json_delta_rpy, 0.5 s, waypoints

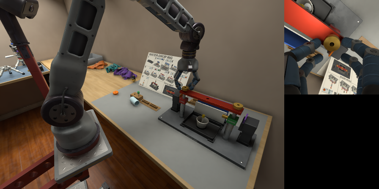R 838 -87 972, 1 0 -100, -76 65 -1, 39, tips 18 -28 146, 18 27 147, -18 27 147, -18 -27 147. Base. Camera 355 -488 1291, 42 75 -52, 85 -52 -6

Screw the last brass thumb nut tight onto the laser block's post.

{"arm": {"position": {"x": -3.6, "y": 3.4, "z": 0.0}, "rotation": {"roll": -0.4, "pitch": 0.2, "yaw": 16.8}, "grip": 0.11, "thumb": {"thumb_x": 0.0, "thumb_y": 11.0, "thumb_z": -1.2}, "index": {"index_x": 0.0, "index_y": -12.6, "index_z": -2.5}, "middle": {"middle_x": 0.0, "middle_y": -17.8, "middle_z": -2.4}, "ring": {"ring_x": 0.0, "ring_y": 17.5, "ring_z": -2.4}}, "base": {"forward": -0.2, "left": 0.1, "turn_left": 0.0}}
